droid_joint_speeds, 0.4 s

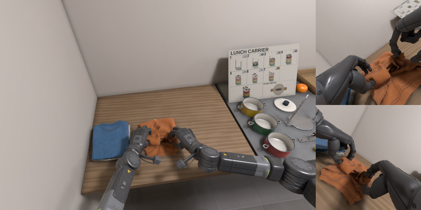R joints 78 8 -75 76 3 -59 78, 703 72 48, 53 17 -83, 84 5 55, 29, tips 15 25 124, 24 68 126, 6 69 125, -10 40 66, -21 39 60. L joints 100 39 -109 67 -35 4 137, 758 189 47, 45 -32 -83, -76 35 -54, 28, tips 15 -25 124, 24 -68 125, 6 -68 125, -10 -41 66, -21 -39 60. Torso joints 176. Base. Camera 242 279 764, 69 -20 -69, -32 -95 -4

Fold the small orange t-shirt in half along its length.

[0.03, -0.01, 0.02, -0.04, 0.14, -0.02, -0.09, 0.77, 0.000, 0.006, 0.000, -0.001, -0.008, -0.001, 0.001, -0.008, 0.001, 0.000, 0.000, 0.000, 0.000, 0.000, 0.000, 0.13, -0.01, -0.17, 0.03, 0.04, 0.04, 0.08, 0.83, 0.000, -0.031, -0.006, -0.003, 0.015, -0.002, 0.000, 0.015, -0.002, 0.000, 0.000, -0.004, 0.000, -0.001, -0.003, 0.000, 0.000, 0.000, 0.000]
